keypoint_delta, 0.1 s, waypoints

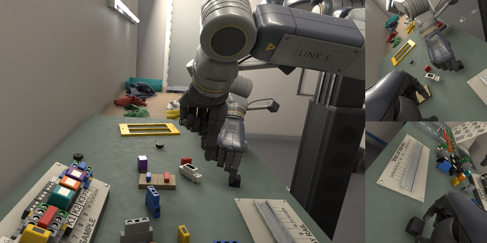R 149 298 594, 0 100 0, -19 0 -98, 16, tips 15 25 124, 16 69 125, 6 43 73, -10 40 65, -21 39 59. L 60 176 452, 0 100 0, 6 0 -100, 21, tips 15 -21 124, 15 -72 126, 6 -43 74, -10 -40 66, -21 -39 60. Base. Camera 1179, 2 28 96, 100 -8 0

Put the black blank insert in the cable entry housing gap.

R500504500500501494502501506t500505500i500494501m500500500r500500501l500499500 L500500500499500495499500504t500500500i500500500m500500500r500499499l500500500 B500500500
